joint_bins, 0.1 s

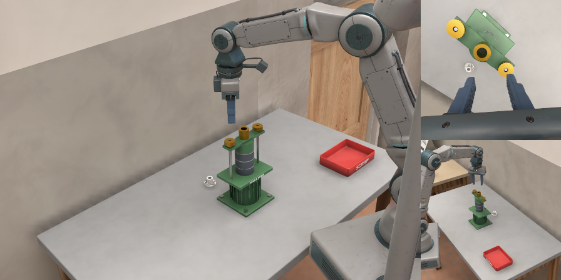R joints -36 20 1 87 0 74 150, 466 309 1090, 0 0 -100, -93 38 0, 44. Torso joints 481. Camera -646 733 1719, 82 -26 -51, -34 -94 -6

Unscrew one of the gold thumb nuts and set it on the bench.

128 128 132 133 126 123 112 103 128
